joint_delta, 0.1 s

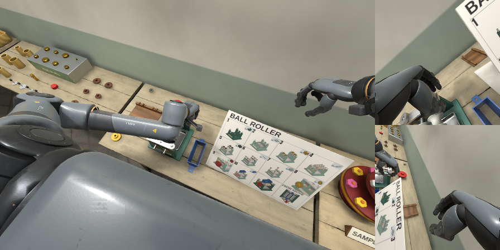R joints 18 64 -14 129 67 -72 10, 522 -216 1148, 0 -1 -100, 78 62 0, 21, tips 17 28 123, 25 66 125, 6 65 125, -13 40 67. L joints 25 62 -69 125 5 -64 82, 462 145 948, 1 1 -100, -100 6 -1, 31, tips 17 -23 123, 25 -68 124, 6 -75 126, -13 -40 66. Torso joints 810. Base. Head 22 60. Camera 113 24 1548, 46 18 -87, 37 -93 0

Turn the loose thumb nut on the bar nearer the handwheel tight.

R503499498498500500500501t500500500i500500500m500500500r500500500 L528507507461541535482498t500500500i500498501m500506498r500500500 B500500500
